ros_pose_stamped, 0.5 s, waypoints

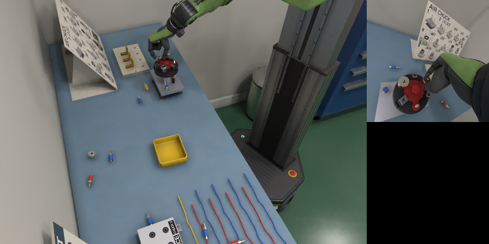R 393 -371 149, 2 1 -100, 57 -82 0, 9, tips 13 30 125, 18 64 125, 6 45 69, -10 42 62. Base. Camera 1021 448 927, -45 -48 -76, -73 68 1
pose: {position: {x: 0.3926, y: -0.3710, z: 0.1492}, orientation: {x: -0.953, y: -0.301, z: -0.012, w: 0.002}}
gripper: {position: 0.0092}
thumb: {thumb_x: 0.0128, thumb_y: 0.0302, thumb_z: 0.1245}
index: {index_x: 0.0179, index_y: 0.0641, index_z: 0.1253}
middle: {middle_x: 0.0063, middle_y: 0.0446, middle_z: 0.0695}
ring: {ring_x: -0.0103, ring_y: 0.0419, ring_z: 0.0618}
base: {forward: 0.0000, left: 0.0000, turn_left: 0.000}

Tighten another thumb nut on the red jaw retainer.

pose: {position: {x: 0.3927, y: -0.3709, z: 0.1493}, orientation: {x: -0.954, y: -0.300, z: -0.012, w: 0.002}}
gripper: {position: 0.0166}
thumb: {thumb_x: 0.0113, thumb_y: 0.0251, thumb_z: 0.1247}
index: {index_x: 0.0193, index_y: 0.0688, index_z: 0.1254}
middle: {middle_x: 0.0063, middle_y: 0.0446, middle_z: 0.0686}
ring: {ring_x: -0.0103, ring_y: 0.0419, ring_z: 0.0619}
